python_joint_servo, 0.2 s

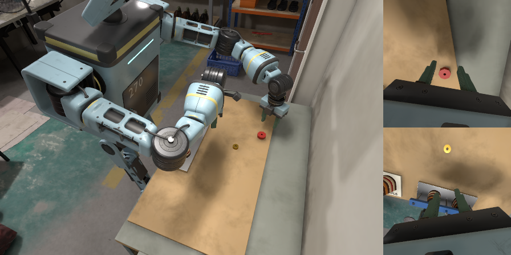R joints 86 10 -83 102 -103 97 61, 363 27 173, -1 0 -100, 49 -87 0, 36. L joints 85 23 -89 58 81 -79 -80, 581 198 77, 0 0 -100, 90 -44 0, 51. Torso joints 508. Base. Camera 546 -603 840, -27 62 -73, 93 37 -4
right.servo_j([1.494, 0.170, -1.453, 1.776, -1.794, 1.691, 1.068])
right.gripper.move(0.036)
left.servo_j([1.485, 0.395, -1.549, 1.017, 1.408, -1.378, -1.392])
left.gripper.move(0.051)
torso.move(0.508)
base.move(0.000, 0.000, 0.000)

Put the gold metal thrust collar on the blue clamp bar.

right.servo_j([1.444, 0.114, -1.455, 1.573, -1.874, 1.648, 1.364])
